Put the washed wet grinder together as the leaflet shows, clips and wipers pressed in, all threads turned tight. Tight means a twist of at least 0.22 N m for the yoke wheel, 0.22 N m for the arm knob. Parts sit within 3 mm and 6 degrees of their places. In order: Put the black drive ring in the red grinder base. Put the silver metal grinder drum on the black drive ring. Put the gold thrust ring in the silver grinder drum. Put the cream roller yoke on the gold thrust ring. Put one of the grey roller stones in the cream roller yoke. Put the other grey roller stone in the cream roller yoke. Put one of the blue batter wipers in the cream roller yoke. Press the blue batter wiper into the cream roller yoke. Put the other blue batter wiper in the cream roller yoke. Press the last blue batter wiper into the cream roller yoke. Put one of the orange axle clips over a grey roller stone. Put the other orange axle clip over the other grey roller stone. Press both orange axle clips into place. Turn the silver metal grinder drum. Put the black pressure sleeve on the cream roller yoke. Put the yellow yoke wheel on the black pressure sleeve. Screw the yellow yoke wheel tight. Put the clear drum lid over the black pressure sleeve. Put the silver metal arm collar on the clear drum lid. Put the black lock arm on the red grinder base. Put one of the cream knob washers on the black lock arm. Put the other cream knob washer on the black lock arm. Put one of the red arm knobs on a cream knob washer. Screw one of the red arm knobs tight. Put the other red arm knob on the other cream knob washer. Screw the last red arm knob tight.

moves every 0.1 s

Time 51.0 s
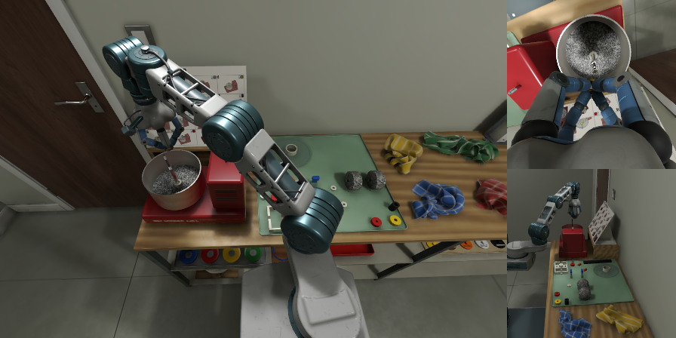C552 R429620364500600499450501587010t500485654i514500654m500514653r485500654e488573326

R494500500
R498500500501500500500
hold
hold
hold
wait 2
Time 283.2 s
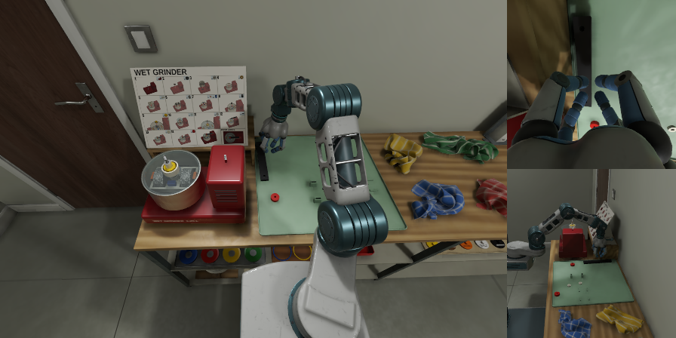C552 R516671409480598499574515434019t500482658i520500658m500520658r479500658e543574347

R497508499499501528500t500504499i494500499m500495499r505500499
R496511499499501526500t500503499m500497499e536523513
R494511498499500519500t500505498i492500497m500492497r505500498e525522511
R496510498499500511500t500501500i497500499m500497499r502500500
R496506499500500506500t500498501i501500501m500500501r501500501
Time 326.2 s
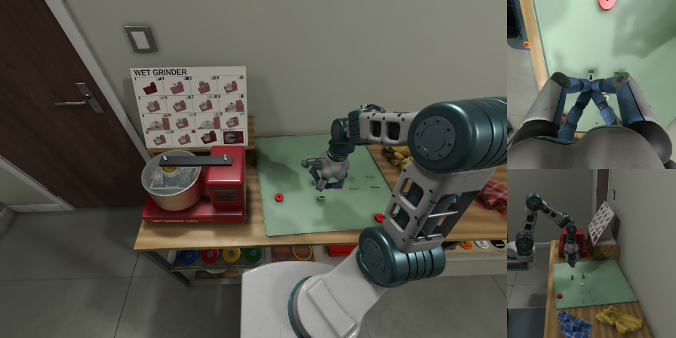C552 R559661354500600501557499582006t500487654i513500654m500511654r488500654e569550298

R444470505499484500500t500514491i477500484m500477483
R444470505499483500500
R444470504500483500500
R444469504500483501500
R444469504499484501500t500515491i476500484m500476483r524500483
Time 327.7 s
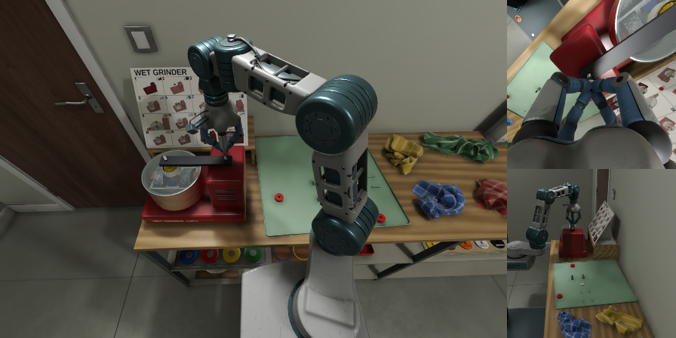C552 R472618361500600500481500598006t500487654i513500654m500511654r488500654e527554314

R438504506500489500500
R436505505500490500500
R438505505500491501500e445528518
R443505504501492501500e450530515
R452505504501493501500e454526512
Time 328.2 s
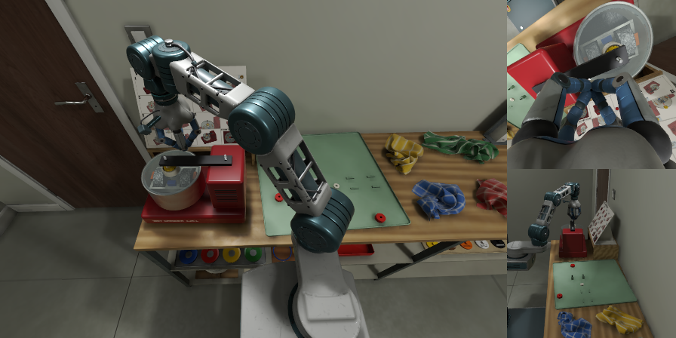C552 R441619363501600500464501593006t500487654i513500654m500511654r488500654e499565323

R463503504501495501500e463519508
R475502503500497501500e475514503
R487501502
R495500501
R498500501501500500500
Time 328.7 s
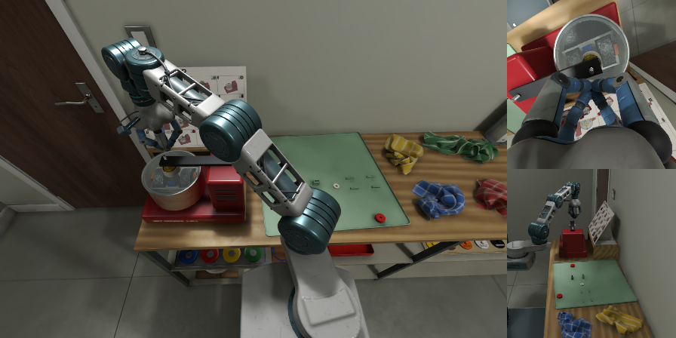C552 R429620364500600499460501591006t500487654i513500654m500511654r488500654e487572325

hold
hold
hold
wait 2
R498501494
R496502488
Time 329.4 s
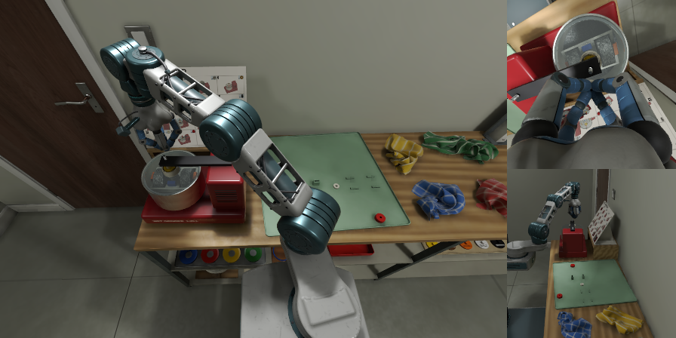C552 R428621364500600500460500591006t500487654i513500654m500511654r488500654e487572325

R496503485
R497503487
R499506492
R499509497
R500511499
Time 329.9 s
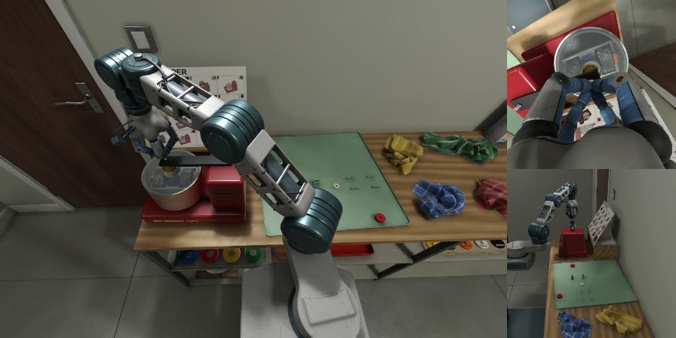C552 R427623359500600500460500592006t500487654i513500654m500512654r488500654e488571323

R500513500
R500510500
R500508499e502505502
R500506499e501504504
Re501501501
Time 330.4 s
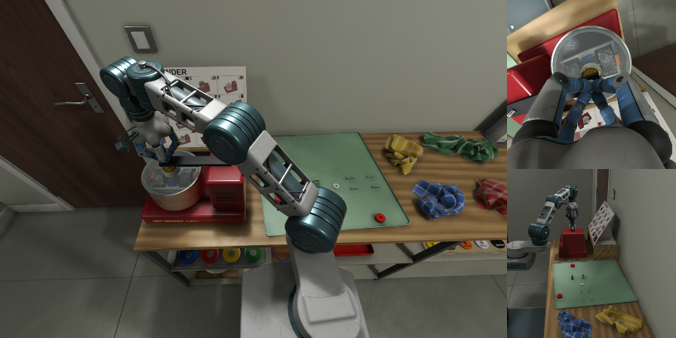C552 R427628359500600500460500591006t500487654i513500654m500512654r488500654e489573324

hold
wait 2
Rt500512493i480500487m500479486r521500486
Rt500502498i493500495m500493495r507500495
Rt500490502i509500502m500510502r490500502
Rt500485504i515500504m500517504r484500504
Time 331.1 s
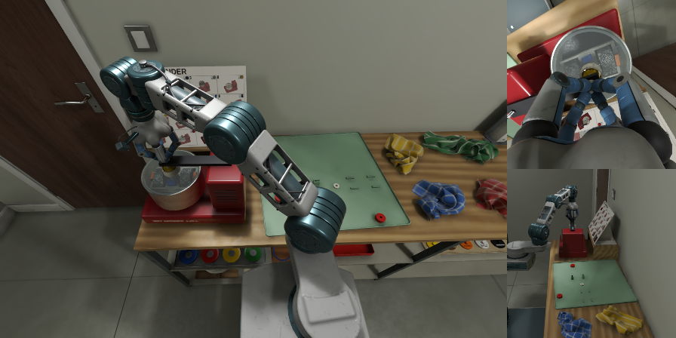C552 R427628359500600500460500592008t500485654i514500653m500512653r487500653e489572324

Rt500484504i517500504m500519504r481500504
Rt500492502i511500503m500513503r487500503
Rt500498501i504500501m500504501r496500501
Rt500501500
R502495500i499500500m500499500
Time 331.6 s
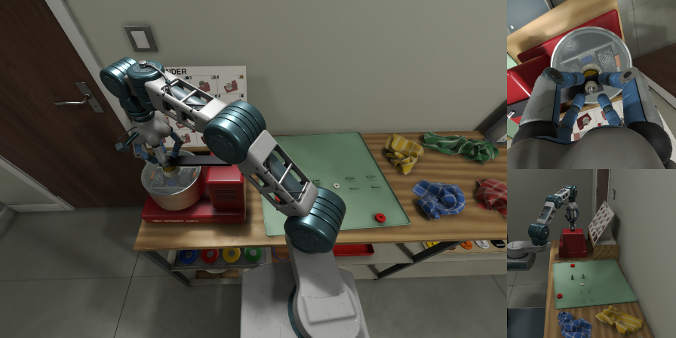C552 R427628358500600500460500591040t500471658i529500658m500530658r470500658e489572324

R505489501r501500500e503486494
R511483501500501500500e506479491
R518480501500503500500e512479492
R527482502500504500500e520480492
R538488504500506500500e530480492
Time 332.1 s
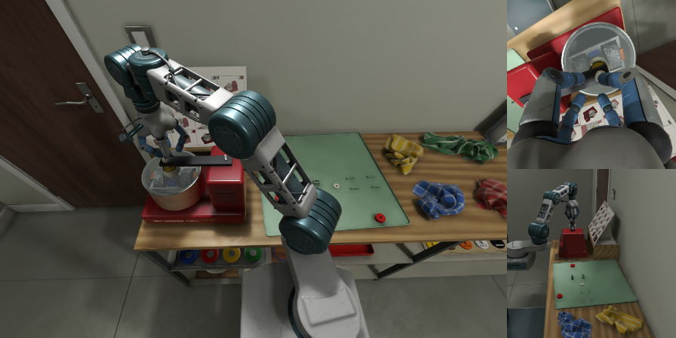C552 R434621359500600500462500593039t500471658i528500658m500529658r471500658e495563320

R547494504500508500500
R557497505500509499500
R564498505499510499500
R565499505499512500500
R565501505500513500500
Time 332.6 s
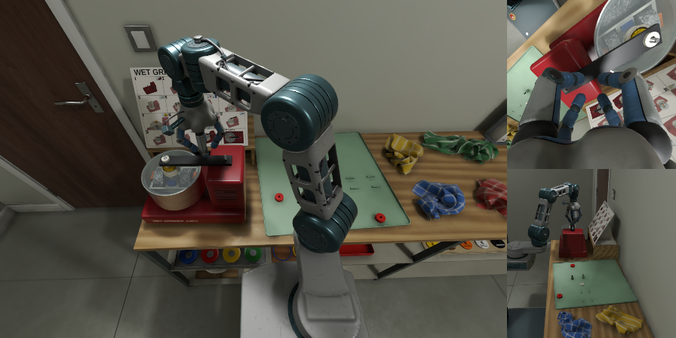C552 R463619361500600500479500598039t500471658i528500658m500529658r471500658e519553315

R564502505500513499500
R561507505499513499500
R558515505499513500500
R557523505499513500500
R558528504500514499500
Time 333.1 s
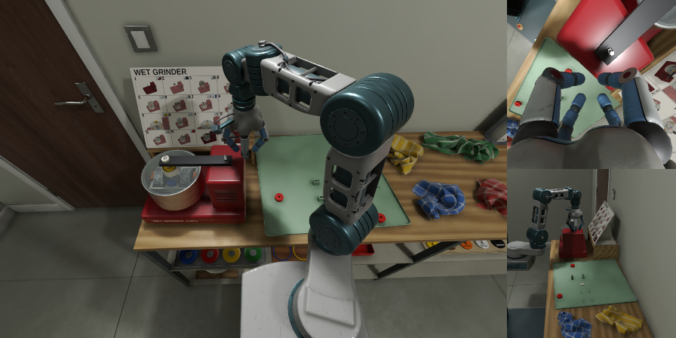C552 R495625364499600500503500600039t500471658i528500658m500529658r471500658e540550308

R557531504500514499500
R557532505500514500500
R557532505500514500500
R556533504500514500500e523501500
R555533504500514500500
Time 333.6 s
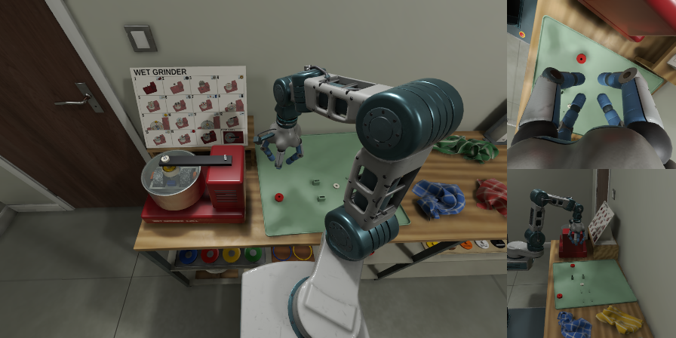C552 R525642366500600500528500596039t500471658i528500658m500529658r471500658e553549305

R556533504500515500500
R556533505501515499500
R556533504501514499500
R556533504500514500500
R556533504500514500500
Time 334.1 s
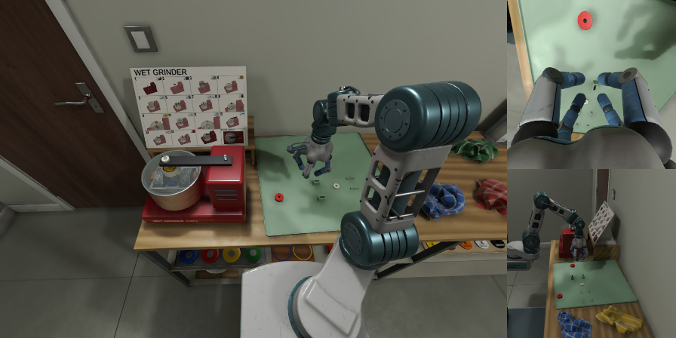C552 R554660368500600500552500586039t500471658i528500658m500529658r471500658e562552310

R556533505501513500500
R555532504501512499500
R551530504500511499500
R543526504500510500500
R533519503501507500500
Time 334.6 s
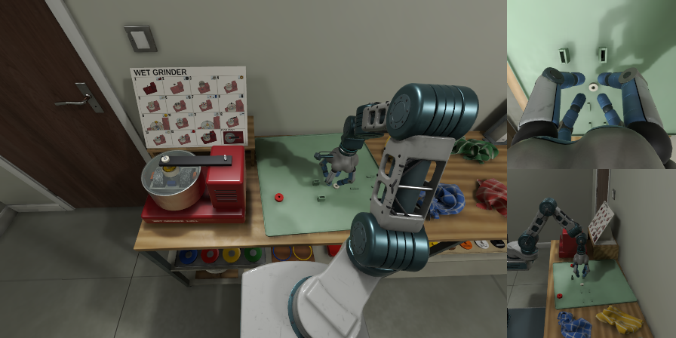C552 R581676369500600499569501572039t500471658i528500658m500529658r471500658e574559320

R522512502501505499500
R512507501
R505503501
R502501500
hold
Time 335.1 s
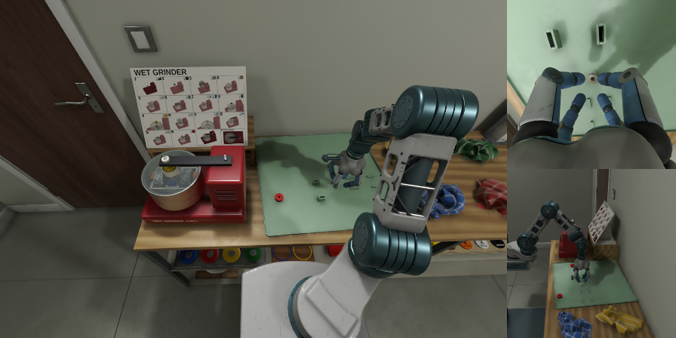C552 R587680370500600500572500569039t500471658i528500658m500529658r471500658e577561323

hold
hold
R500500500
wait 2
R500507501
R499515503
R499519503
